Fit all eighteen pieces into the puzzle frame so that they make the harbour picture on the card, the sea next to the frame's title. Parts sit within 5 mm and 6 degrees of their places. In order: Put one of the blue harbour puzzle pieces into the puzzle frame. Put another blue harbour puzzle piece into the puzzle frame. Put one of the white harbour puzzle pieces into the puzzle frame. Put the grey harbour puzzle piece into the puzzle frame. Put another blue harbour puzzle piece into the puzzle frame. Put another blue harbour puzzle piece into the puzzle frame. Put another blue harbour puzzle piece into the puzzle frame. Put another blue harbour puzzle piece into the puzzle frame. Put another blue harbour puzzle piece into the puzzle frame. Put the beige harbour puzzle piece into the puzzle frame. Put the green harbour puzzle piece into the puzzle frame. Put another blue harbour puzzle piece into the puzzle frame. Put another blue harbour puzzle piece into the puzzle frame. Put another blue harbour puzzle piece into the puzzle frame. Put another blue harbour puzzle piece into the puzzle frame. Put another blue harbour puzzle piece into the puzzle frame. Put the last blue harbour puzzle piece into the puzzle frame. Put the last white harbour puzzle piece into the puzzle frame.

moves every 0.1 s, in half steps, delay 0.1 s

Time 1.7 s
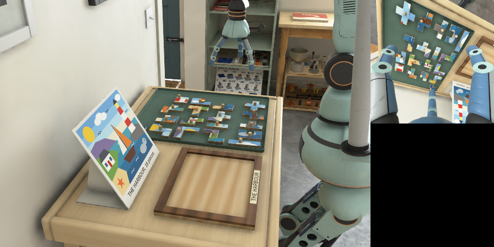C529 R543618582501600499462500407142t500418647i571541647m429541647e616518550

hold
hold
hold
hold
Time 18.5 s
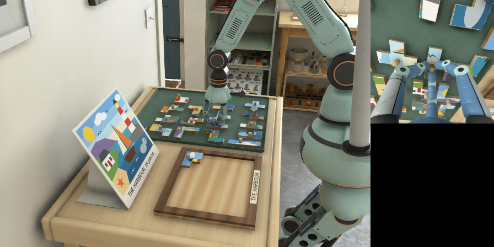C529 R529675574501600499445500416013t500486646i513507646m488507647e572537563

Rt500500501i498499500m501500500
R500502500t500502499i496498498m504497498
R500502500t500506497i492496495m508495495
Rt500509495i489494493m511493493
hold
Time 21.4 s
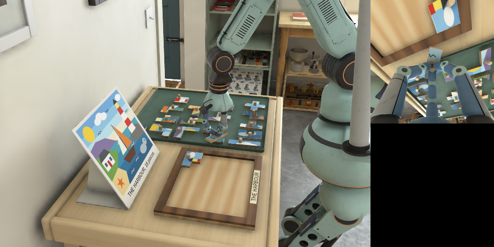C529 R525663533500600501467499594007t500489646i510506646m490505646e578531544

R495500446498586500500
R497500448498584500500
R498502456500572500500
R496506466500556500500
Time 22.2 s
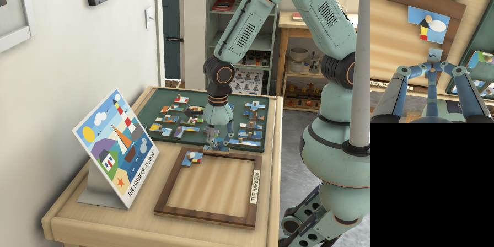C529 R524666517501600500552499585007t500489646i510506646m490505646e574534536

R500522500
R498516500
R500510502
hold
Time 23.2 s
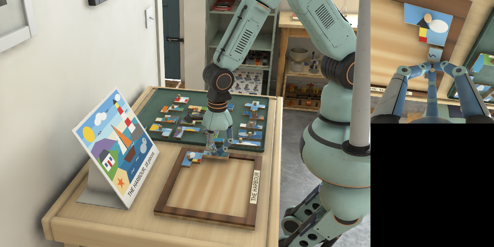C529 R524671517501600500553500585007t500489646i510506646m490505646e571537535

R498510500
R498510500
R500512500
R500510502
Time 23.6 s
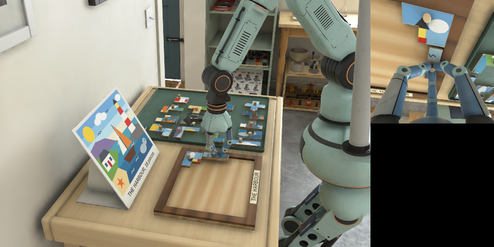C529 R524672517502600499554499584007t500489646i510506646m490505646e569538535

R500506504
R500502504
hold
hold
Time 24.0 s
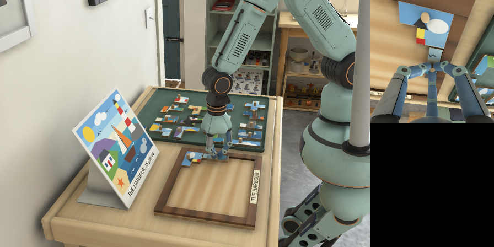C529 R524674518502600499554499584007t500489646i510506646m490506646e568539535

hold
Rt500504498i496497497m505497497
Rt500499500i499500500m501500500
Rt500498500i502501500m498501500
Rt500496500i503502500m496502500
Rt500496500i504502500m496502500
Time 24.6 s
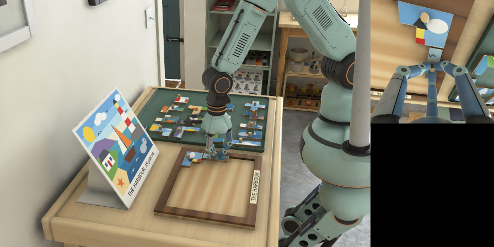C529 R524674518502600499554499584010t500487646i511506646m489506646e568539535

Ri503502500m497502500
Rt500498500m497502500
Rt500498500i502501500
hold
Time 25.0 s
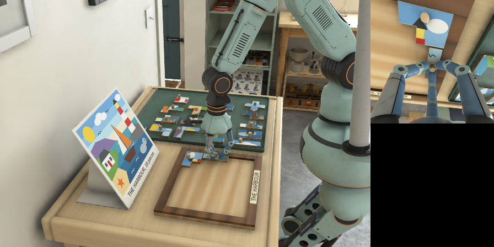C529 R524674518502600499554499584020t500482646i516508646m484509646e568539535

Ri501501501
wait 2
R500486500
R500472502
R498466510500496502500
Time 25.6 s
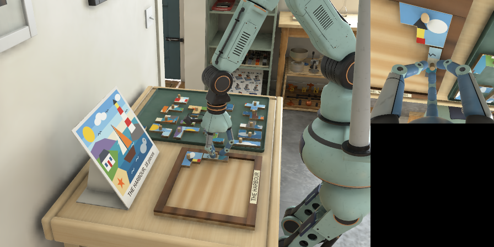C529 R524672518502600499554499584021t500482646i516509647m484509646e569538535

R494468522500490504500
R490476540500482504500
R485482562500472502500
R477490586502462502500
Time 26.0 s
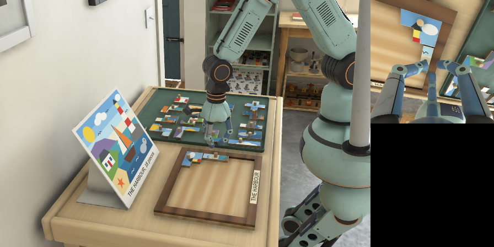C529 R522665527500600499542501591021t500482646i516509647m484509646e574534541

R473498606502454502500
R471500614502450500500
R471500612502450500500
R471500612502450500500
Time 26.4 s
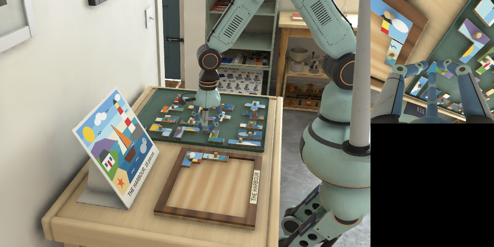C529 R516665547499600499512501599021t500482646i516509647m484509646e573535548

R471500612502450500500
R471500614502450500500
R471500614502450500500
R471500614502448500500
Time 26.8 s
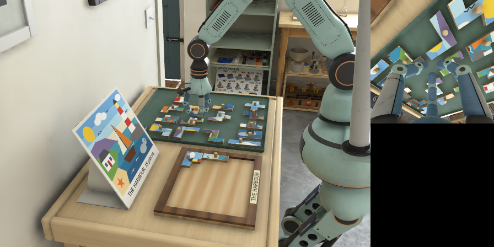C529 R510665572500600498474502597021t500482646i516509647m484509646e570538559

R471500612502448500500
R471500614502450500500
R471500614502450500500
R471500614502450500500
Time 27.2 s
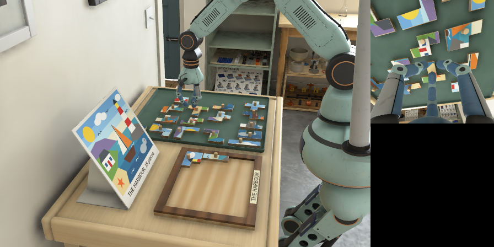C529 R503665600500600498436502577021t500482646i516509647m484509646e565547573

R471500612502450500500
R471500612502450502500
R471502608502452502500
R477506592502458500500
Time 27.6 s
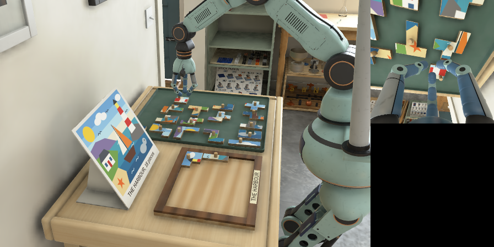C529 R498665622500600498415501552021t500482646i516509647m484509646e562555582

R481510572502466500500
R487516548502478500500
R492520528502488500500
R496518514
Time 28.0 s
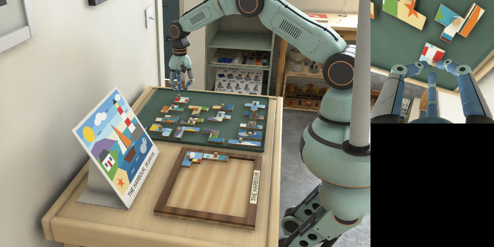C529 R494668636501600498405501532021t500482646i516509647m484509646e558567591

R498514504500498502500
R500508500
hold
hold
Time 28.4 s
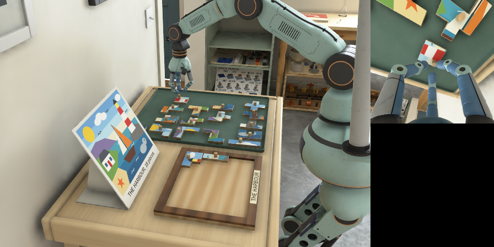C529 R494670637500600498405501531021t500482646i516509647m484509646e558569592

R496506500502500500500
R494512500
R494518500
R496522500
R498520500
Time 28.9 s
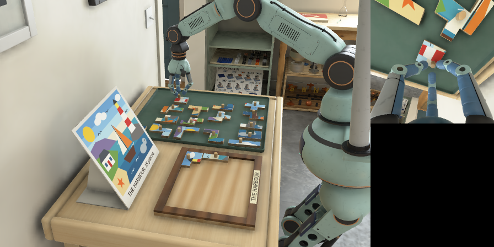C529 R493672637501600499405501531021t500482646i516509647m484509646e557571592

R500516500
R500508500
hold
hold
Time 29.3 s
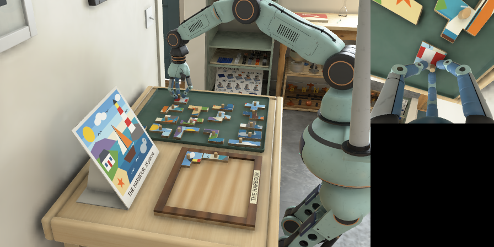C529 R493676637500600499405501531021t500482646i516509647m484509646e556573593

Rt500504501i495497500m504498501
hold
Rt500504500i495497499m504498500
Rt500506500i495497500m505497500
Rt500506500i495497500m505497500
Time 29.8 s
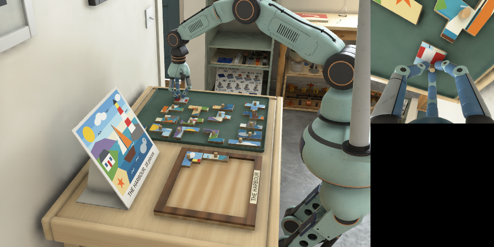C529 R493676637500600499405501531013t500485647i512507647m487507647e556573593

Rt500505500i495497500m505497500
Rt500503498i496498497m504497497
Rt500506496i492496494m509495494
Rt500509494i488493491m512493491
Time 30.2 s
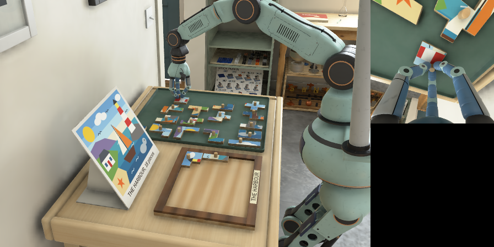C529 R493676637500600499405500531008t500488648i510506648m489506648e556573593

Ri489494493m512493493
hold
Rt500508496m511494494
hold
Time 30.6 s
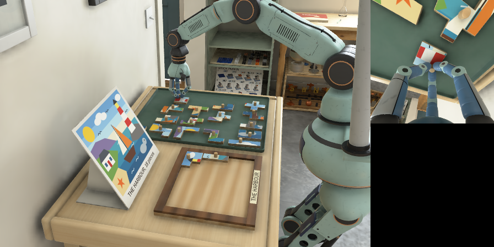C529 R493676637500600499405501531007t500489646i510505646m490506647e556573593

hold
R500486500
R500468500500498500500
R504458490500492500500
R506456478500484502500
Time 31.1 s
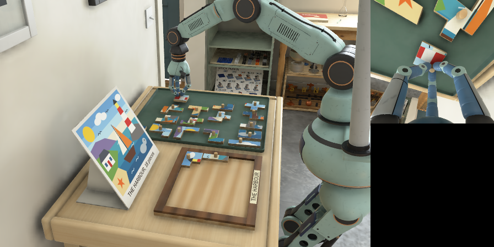C529 R493672637500600499405500530007t500489646i510505646m490506647e557571592

R510460458502472502500
R513470436502458500500
R517484410500440500500
R523496394498428500500
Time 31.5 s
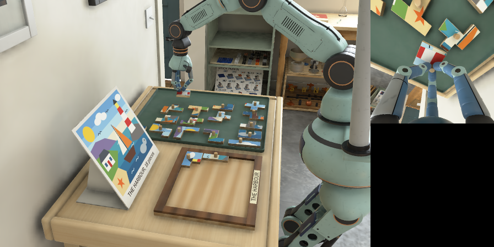C529 R495664628499600500400499509007t500489646i510505646m490506647e560560586

R525500386500422500500
R523500386500422498500
R523498386500422498500
R525500386498422498500
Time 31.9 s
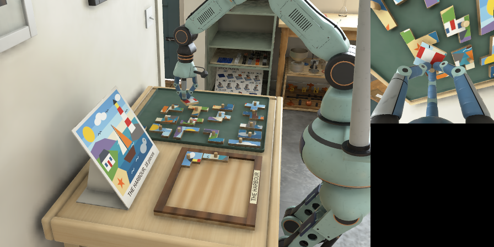C529 R500664601499600500415499448007t500489646i509505646m490506647e565546571

R525500384498422498500
R525500384500422498500
R525500386500422500500
R523500386498422500500
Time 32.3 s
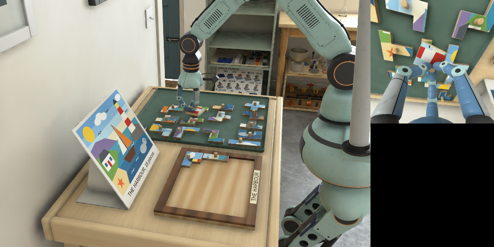C529 R505664579500600500452499412007t500489646i509505646m490506647e567541563

R523500386498422498500
R525500386500422498500
R525500386500422498500
R525500386498422500500
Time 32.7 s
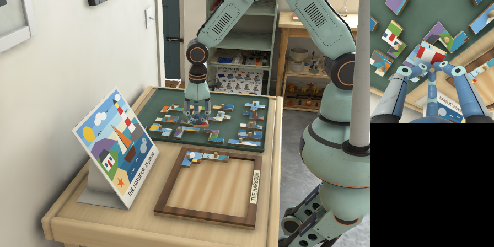C529 R510664554500600500510500400007t500489646i510505646m490506647e570537552

R523500386498422500500
R523500384498422498500
R525500384500422498500
R525500390500424500500
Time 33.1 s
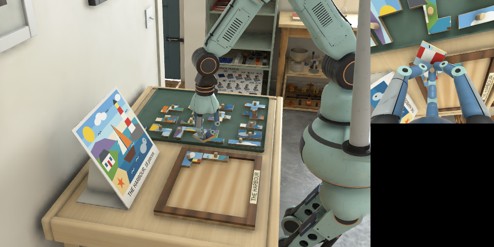C529 R515664528501600500564499423007t500489646i510505646m490506647e571536541

R521502404498434500500
R515506424498450500500
R509512450498466500500
R506516472498480500500
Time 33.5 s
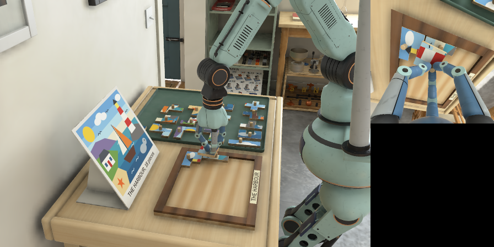C529 R520664507501600501593499463007t500489646i510505646m490506647e572536531

R502518488
R500520498
R500520500
R500516500500500500500
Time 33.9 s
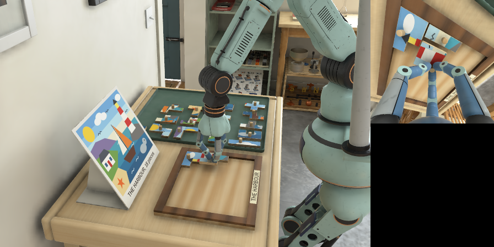C529 R520668504501600500596499472007t500489646i510505646m490506647e570538529

hold
hold
R500500500
hold
hold
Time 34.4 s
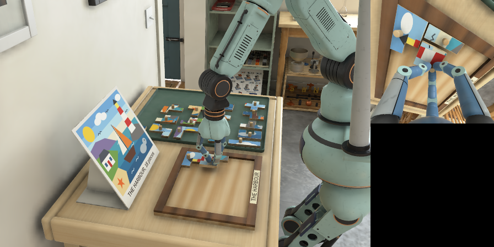C529 R520670504501600500596499472007t500489646i510505646m490506647e569539528

R500502502
R498504504
R498508504
R500510500
R502510500
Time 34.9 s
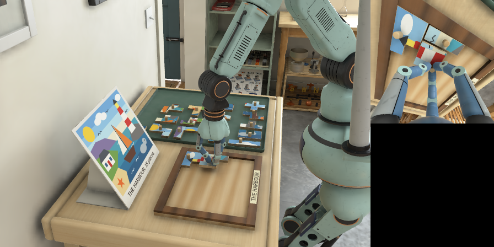C529 R520672504501600500596499472007t500489646i510505646m490506647e568540528

R500510500
R500508502
R500506504
R500504502
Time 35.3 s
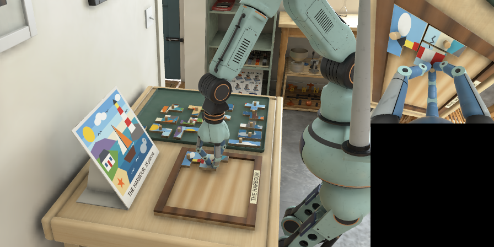C529 R520673504501600500596499472007t500489646i510505646m490506647e567541528

Ri489496494m511493493
hold
hold
Rt500504498i495497497m506497497
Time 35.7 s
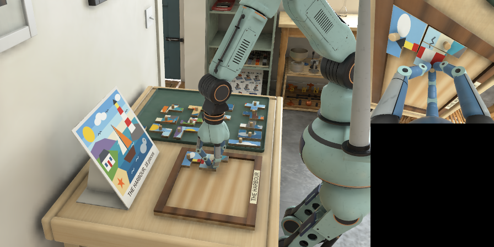C529 R520674505501600500596499472007t500489646i509506646m489506646e567541528

Rt500499500i500499500m501500500
Rt500498500i502501500m498501500
Rt500496500i503502500m496502500
Rt500494500i506504500m495503500
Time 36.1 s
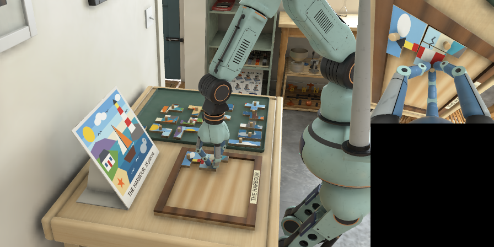C529 R520674505501600500596499472010t500487647i511506647m488507647e567541528

hold
hold
hold
hold
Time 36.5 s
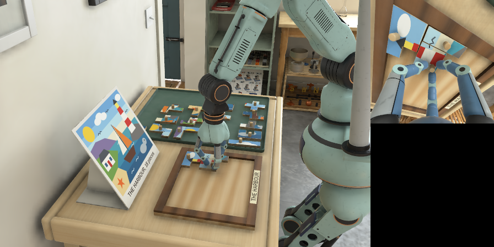C529 R520674505501600500596499472022t500481647i516509647m484509647e567541528

hold
R500486500
R500472502500502500500
R504466508500504500500
R512468518500508498500
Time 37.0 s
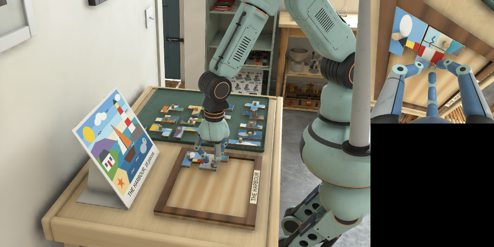C529 R520671505501600500596499471022t500481647i517510647m483509647e568540529

R520474536500514500500
R531484554502520500500
R543492572502530500500
R551498585500536500500
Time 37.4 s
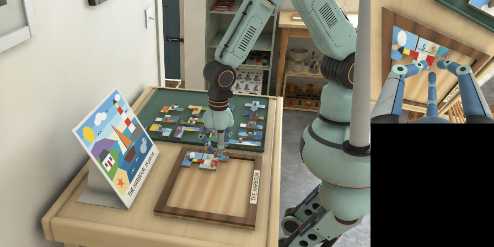C529 R525665512501600500592499461022t500481647i517510647m483510647e574534534

R555500593500538500500
R557500595500540498500
R557500593502538498500
R557500593502538498500
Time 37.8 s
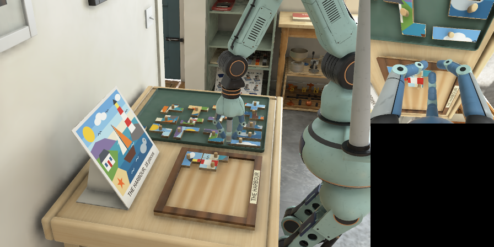C529 R536665531501600499578499437022t500481647i517510647m483510647e582529543

R555500595502540500500
R555500595502540500500
R557500595502540498500
R555502591502538498500
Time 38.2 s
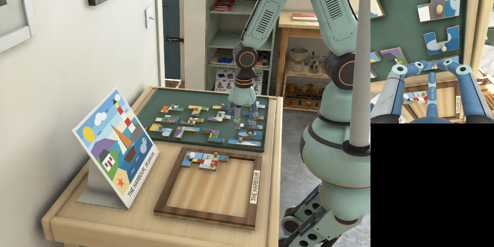C529 R549665552501600499556499417022t500481647i517510647m483510647e590525551

R547506579502532498500
R537508562502524500500
R524512544502516500500
R514516526502510498500
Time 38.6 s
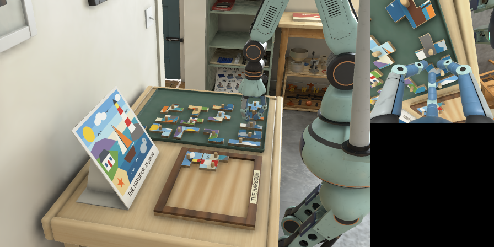C529 R559666569500600499534499406022t500481647i517510647m483510647e594524557

R506516512
R500514504
hold
hold
